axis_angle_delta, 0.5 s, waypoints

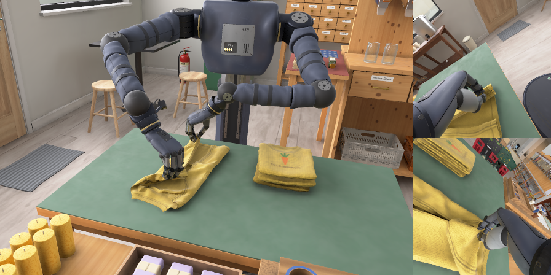R 626 -163 63, 5 -2 -100, 35 94 0, 0, tips 15 45 122, 23 56 125, 3 57 125, -13 52 122, -27 53 109. L 320 -120 40, -9 1 -100, 8 100 0, 0, tips 16 -47 120, 16 -59 126, 4 -55 124, -12 -52 122, -27 -54 110. Base. Camera 1471 15 583, -90 -8 -43, -11 99 3

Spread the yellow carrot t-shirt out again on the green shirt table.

right position: -0.4 -2.4 3.6; rotation: -0.19 0.97 -0.17 0.1; gripper: 0.0; thumb: 0.5 2.8 -1.6; index: -0.3 -1.7 -0.7; middle: 0.1 -1.0 -0.4; ring: 0.0 0.1 0.0; little: 0.0 0.0 0.0
left position: -0.2 -1.3 1.2; thumb: 0.3 -2.3 -1.3; index: 0.3 2.2 -0.9; middle: 0.1 0.8 -0.4; ring: 0.0 0.0 0.0; little: 0.0 -0.1 0.0
base: 0.0 0.0 0.0
